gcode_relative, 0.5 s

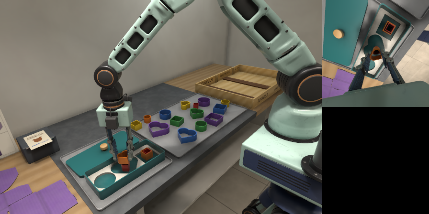R 418 349 79, 0 -1 -100, -75 -67 1, 38. Base. Camera -110 632 535, 67 -60 -44, -68 -73 -6

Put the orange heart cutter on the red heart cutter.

G91 G1 X0.1 Y-1.7 Z-17.4 A0.0 B0.0 C0.2 S28.1
